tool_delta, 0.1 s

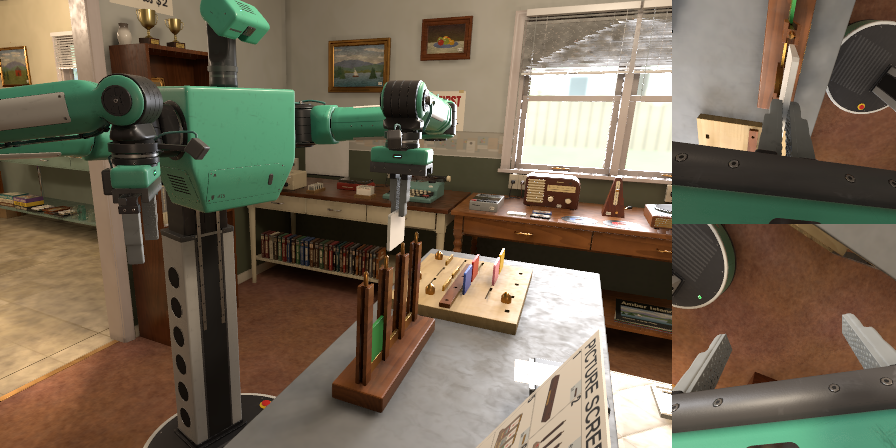R -289 207 671, 0 100 0, 20 0 -98, 110. L 126 200 888, -1 100 0, -89 0 46, 5. Base. Camera 527, 0 25 97, 100 -1 0

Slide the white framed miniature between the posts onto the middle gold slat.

L501500509500500500495 B500500500
